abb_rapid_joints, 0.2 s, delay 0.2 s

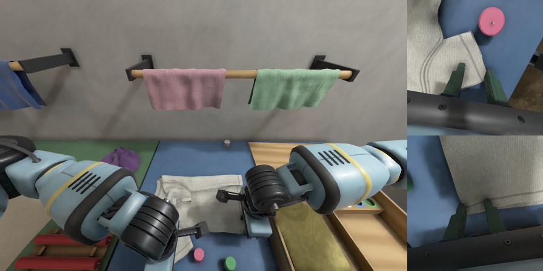R joints 125 36 -111 128 -98 73 4, 373 -128 14, 1 0 -100, 100 -2 1, 30. L joints 117 27 -104 137 76 -81 20, 302 86 14, 1 0 -100, -100 1 -1, 33. Torso joints 367. Base. Head 0 38. Camera 214 0 481, 79 0 -61, 0 -100 0
T_ROB_R: MoveAbsJ [125.4,35.5,-111.1,128.4,-98.3,73.1,4.5], vmax, fine, tool0;
T_ROB_R: g_MoveTo 30.3;
T_ROB_L: MoveAbsJ [117.4,27.4,-104.5,136.8,76.5,-81.1,20.3], vmax, fine, tool0;
T_ROB_L: g_MoveTo 33.0;
Set_torso [367.2];
Set_base [0.0,0.0,0.0];
Set_head [0.1,37.9];

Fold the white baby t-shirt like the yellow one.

T_ROB_R: MoveAbsJ [125.3,35.4,-111.1,127.7,-98.2,73.0,4.0], vmax, fine, tool0;
T_ROB_R: g_MoveTo 21.3;
T_ROB_L: MoveAbsJ [117.3,27.6,-104.6,136.2,76.3,-80.9,19.5], vmax, fine, tool0;
T_ROB_L: g_MoveTo 25.0;
Set_head [0.0,38.0];
